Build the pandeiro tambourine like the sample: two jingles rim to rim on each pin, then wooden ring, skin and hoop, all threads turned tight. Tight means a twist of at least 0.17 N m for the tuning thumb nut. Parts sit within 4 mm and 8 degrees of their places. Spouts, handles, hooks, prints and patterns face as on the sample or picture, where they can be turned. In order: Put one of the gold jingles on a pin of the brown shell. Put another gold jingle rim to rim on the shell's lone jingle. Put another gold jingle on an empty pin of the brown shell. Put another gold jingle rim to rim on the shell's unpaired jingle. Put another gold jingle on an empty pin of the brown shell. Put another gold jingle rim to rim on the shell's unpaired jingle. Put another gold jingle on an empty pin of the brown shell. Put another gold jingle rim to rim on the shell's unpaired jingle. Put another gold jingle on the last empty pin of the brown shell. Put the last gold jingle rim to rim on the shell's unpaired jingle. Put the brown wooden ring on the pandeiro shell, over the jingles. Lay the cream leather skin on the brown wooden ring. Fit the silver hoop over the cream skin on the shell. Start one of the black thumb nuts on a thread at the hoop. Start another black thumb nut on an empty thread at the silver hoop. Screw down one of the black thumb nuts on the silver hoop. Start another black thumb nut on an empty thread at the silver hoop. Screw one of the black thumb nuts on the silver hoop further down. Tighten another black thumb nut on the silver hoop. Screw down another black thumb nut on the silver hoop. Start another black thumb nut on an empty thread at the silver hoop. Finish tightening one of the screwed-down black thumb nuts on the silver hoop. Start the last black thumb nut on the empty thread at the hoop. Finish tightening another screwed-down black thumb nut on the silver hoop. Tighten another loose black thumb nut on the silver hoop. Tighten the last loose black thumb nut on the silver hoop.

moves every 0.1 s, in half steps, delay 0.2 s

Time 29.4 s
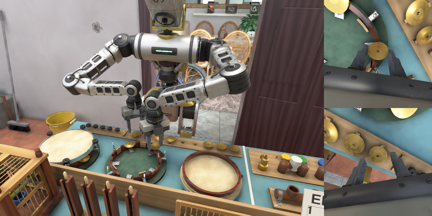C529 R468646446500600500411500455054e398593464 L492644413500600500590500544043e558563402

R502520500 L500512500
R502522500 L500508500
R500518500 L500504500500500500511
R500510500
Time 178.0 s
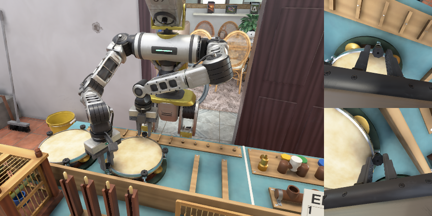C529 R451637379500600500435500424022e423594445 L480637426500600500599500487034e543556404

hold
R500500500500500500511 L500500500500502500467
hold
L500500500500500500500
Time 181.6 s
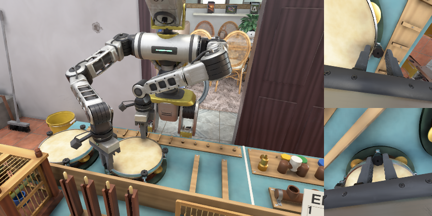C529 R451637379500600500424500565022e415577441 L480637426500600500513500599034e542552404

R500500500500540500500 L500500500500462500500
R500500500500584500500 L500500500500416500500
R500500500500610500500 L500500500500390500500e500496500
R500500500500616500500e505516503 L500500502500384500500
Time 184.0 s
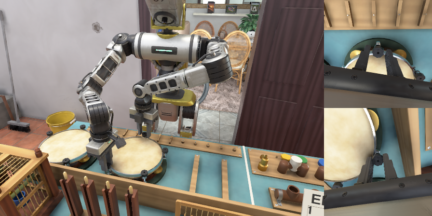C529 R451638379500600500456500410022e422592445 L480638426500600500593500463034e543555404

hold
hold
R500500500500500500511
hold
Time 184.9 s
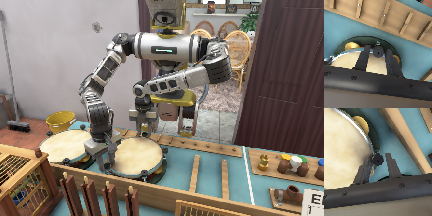C529 R451638379500600500435500424033e423594445 L480637426500600500599500487034e543555404

hold
R500500500500496500500
R500500500500460500500
R500500500500416500500 L500500500500504500500
R500500500500390500500 L500500500500538500500
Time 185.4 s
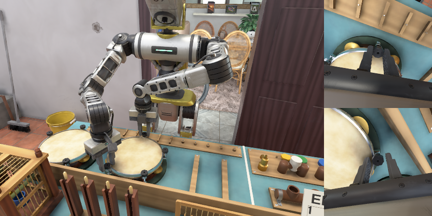C529 R451638379500600500436500423033e423594445 L480637426500600500599500487023e543555404

R500498498500384500500 L500500500500584500500
R500500498500384500500 L500500500500610500500e496490501
R500500498500384500500 L500500500500616500500
R500500500500382500500 L500500500500618500500
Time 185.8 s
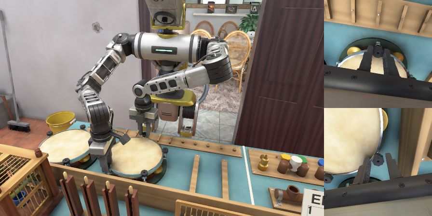C529 R451638379500600500501500400033e420590444 L480638426500600500591500459023e543555404

R500498500500382500500 L500500500500618500500
R502500500500382500500e495490497 L500500500500618500500
R500500500500384500500 L500500500500618500500
R500500500500384500500 L500500500500618500500
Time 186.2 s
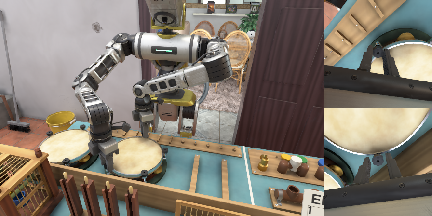C529 R451638379500600500576500435033e418586443 L480638426500600500529500404023e542554404

R500500500500382500500 L500500500500618500500
R500500500500382500500 L500500500500618500500e496492501
R500500500500384500500 L500500500500618500500
R500498500500384500500 L500500498500618500500
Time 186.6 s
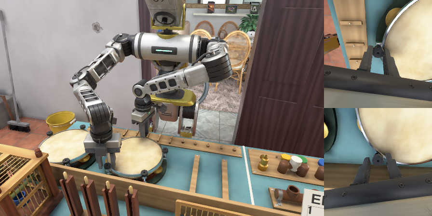C529 R451638379500600500599500515033e417584442 L480638426500600500447500415023e542554404

R502500501500382500500 L500500498500618500500
R502500501500382500500 L500500498500618500500
R500500500502382500500 L500500498500618500500
R500500500502384500500 L500500498500618500500
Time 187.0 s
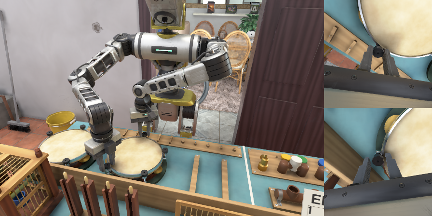C529 R451638379500600500553500585033e416581442 L480638426500600500401500485023e542553404

R500500500500384498500e498496499 L500500498500618500500e497492503
R500500500500382498500 L500500498500618500500
R498502500500386500500 L500500498500616500500
R498500500500422500500 L500500498500580500500
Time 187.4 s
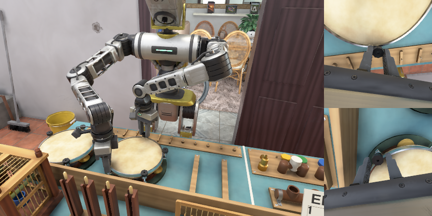C529 R451637379500600500471500596033e415578441 L480638426500600500424500566023e542553404

R500500500500466500500 L500500500498536500500
L500500500
hold
R500500500500500500467 L500500500500502500513
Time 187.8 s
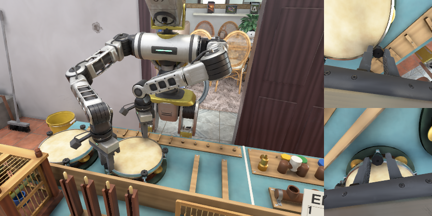C529 R451638379500600500424500565033e415577441 L480638426500600500471500596023e542552404

hold
hold
hold
R500500500500504500500
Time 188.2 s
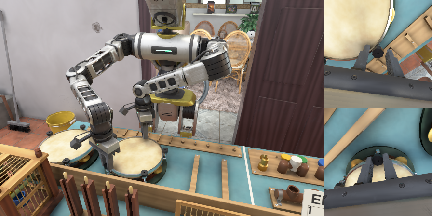C529 R451638379500600500424500565022e415577441 L480638426500600500472500596036e542552404

R500500500500538500500 L500490500
R500500500500582500500 L500476500
R500500500500606500500 L504454499
R500500500500612500500 L514434497500500500509
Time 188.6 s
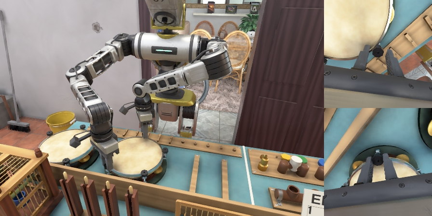C529 R451638379500600500437500578023e415577441 L480636426500600500472500596036e542552404

R500500500500612500500 L540436488
R500500500500614500500 L570452476500500500515
R500500500500614500500e505516503 L591474469e599474500
R500500500500614500500 L601490467502500500516e607482506
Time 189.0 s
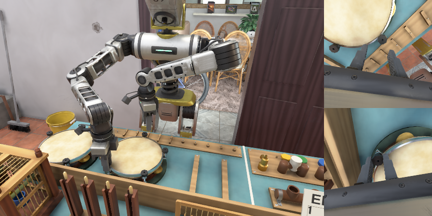C529 R451638379500600500513500599023e415579442 L486624424500600499472500596058e548545404

R500500500500612500500 L605498466
R500500500500612500500 L605500466500498498504
R500500500500614500500 L603502466
R500500500500614500500 L597500467
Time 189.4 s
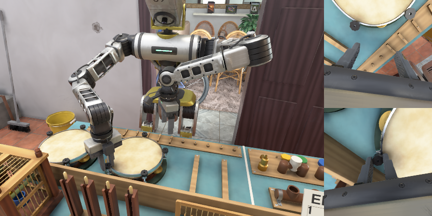C529 R451638379500600500582500557023e416582442 L507622417499600500472499596081e571541405

R500500500500612500500 L579500476
R500500500500612500500 L551500483
R500500502500614500500 L527500491
R500500502500614500500 L509500496
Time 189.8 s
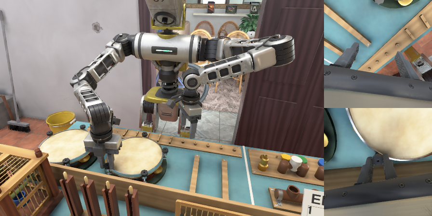C529 R451638379500600500598500479023e417584443 L526622411500600500472500596081e592543412

R500500502500612500500e511520503
R500500502500612500500
R500500502500614500500
R500500502500614500500
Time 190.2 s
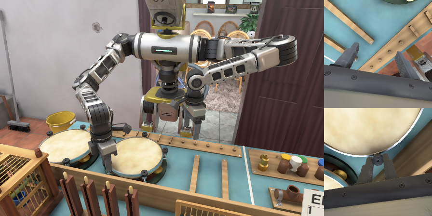C529 R451638379500600500550500414023e419588443 L528622410500600500472500596081e596543414

R500500502500612500500
R500500502500610500500
R500500500500578500500
R500500500500536500500
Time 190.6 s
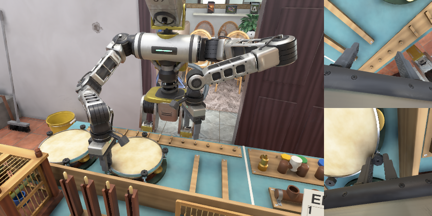C529 R451638379500600500472500404023e421591444 L528622410500600500472500596081e596543414

hold
hold
R500500500500502500513
hold
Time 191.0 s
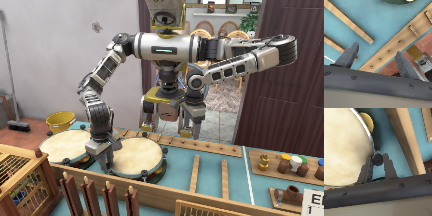C529 R451638379500600500449500414023e422592444 L528622410500600500472500596081e596543414

hold
R500490500
R500476502500498500500
R498464523500474500500
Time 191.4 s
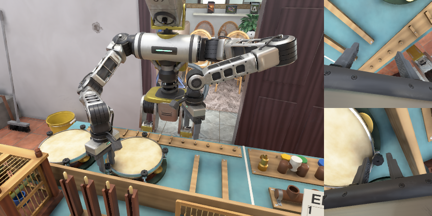C529 R451638379500600500448500414036e422592444 L528622410500600500472500596081e596543414

R496462550500444500500
R493474580500420500500e425482537
R492490601502406500500e412478551
R491500612502402500500
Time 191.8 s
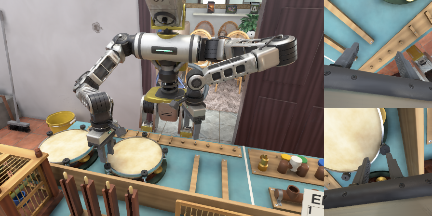C529 R450630386500600499473499404036e417591446 L528622410500600500472500596081e596543414

R493502611502404500500
R495504586502426500500
R497508554502454500500
R499508527502478500500
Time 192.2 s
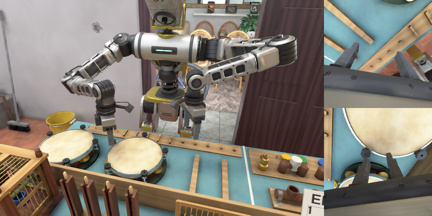C529 R448630408500600499540499408036e400589458 L528622410500600500472500596081e596543414

hold
hold
hold
R501508498
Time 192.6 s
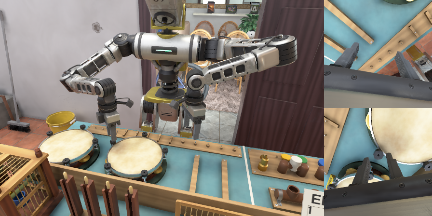C529 R448631413500600500553500415036e397589463 L528622410500600500472500596081e596543414

R501516498
R500524500
R500526500
R500522500
R500514500
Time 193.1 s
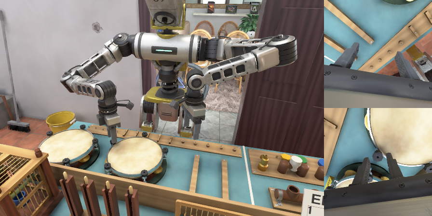C529 R448634413500600500553500415036e397590463 L528622410500600500472500596081e596543414

R500508500
R500502500500500500464
R500500500
hold
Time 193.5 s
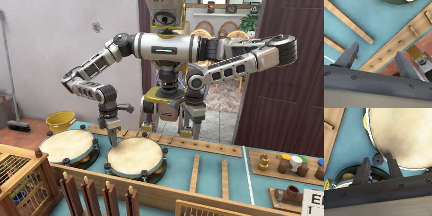C529 R448637413500600500553500415036e397591464 L528622410500600500472500596081e596543414

hold
R500500500500504500500
R500500500500528500500
R500500500500550500500
R500500500500540500500
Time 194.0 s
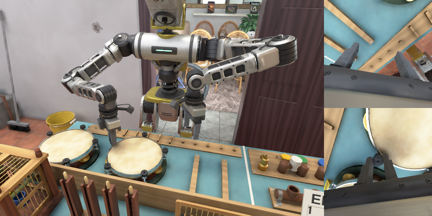C529 R448638413500600500551500414023e397591464 L528622410500600500472500596081e596543414

R500500500500518500500
hold
hold
R500500500500500500512
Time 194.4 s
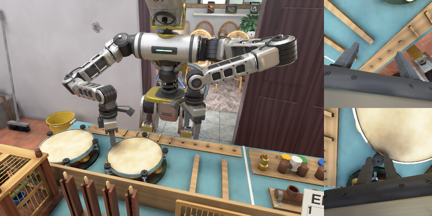C529 R448638413500600500530500405024e398592464 L528622410500600500472500596081e596543414

hold
hold
hold
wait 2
R500498500
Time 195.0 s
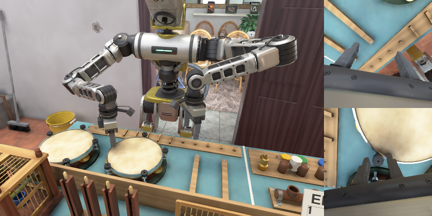C529 R448638413500600500530500405036e398592464 L528622410500600500472500596081e596543414

R500488500
R500474500
R496454501e491476490
R489440505500500500519e481456490 Le498494500
R465440517e462440512
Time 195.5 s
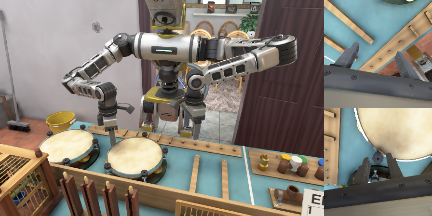C529 R448634413500600500530500405036e398591464 L528622410500600500472500596081e596543414

R442448533502500500526e446440540
R426470541
R424490542
R438500534500500500500
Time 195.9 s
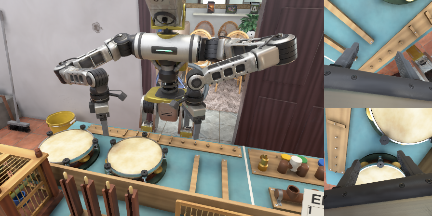C529 R439622418500600500530500405081e390581466 L528622410500600500472500596081e595542414

R460500522
R482500511
hold
hold
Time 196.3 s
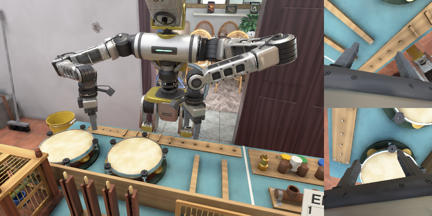C529 R428621424500600500530500405081e383576479 L528622410500600500472500596081e595542414

hold
hold
hold
hold
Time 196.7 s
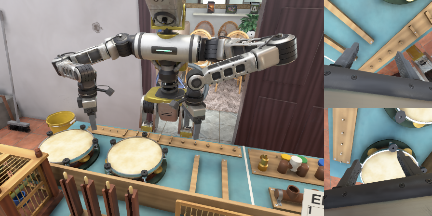C529 R428622424500600500530500405081e383576480 L528622410500600500472500596081e595542414

hold
hold
hold
hold
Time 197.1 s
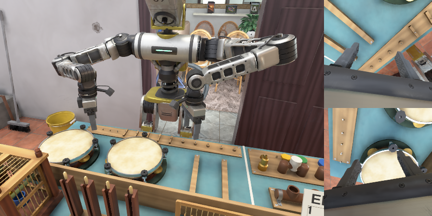C529 R428622424500600500530500405081e383576480 L528622410500600500472500596081e595542414

done
